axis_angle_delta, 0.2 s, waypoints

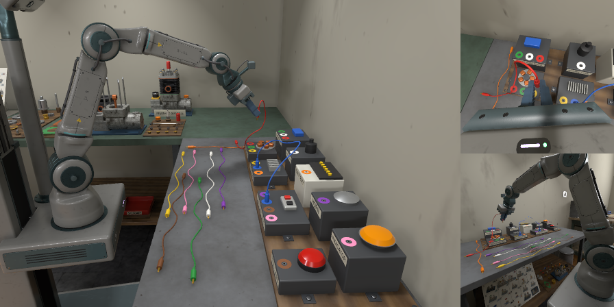R 664 139 206, 62 9 -78, 14 -99 0, 10. Camera 366 -942 495, 17 91 -37, 98 -19 0

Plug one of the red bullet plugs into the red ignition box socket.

position: 6.9 0.3 -0.3; rotation: 0.06 -0.76 -0.65 4.6; gripper: 0.0
